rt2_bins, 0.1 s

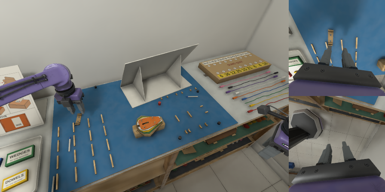R 359 -400 146, 0 0 -100, 74 -67 0, 35. L 518 340 102, 0 -1 -100, 10 -99 1, 35. Base. Camera 130 5 624, 69 4 -72, 6 -100 0

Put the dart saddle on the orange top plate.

0 128 128 128 128 128 128 160 128 132 122 128 128 131 160 128 128 128
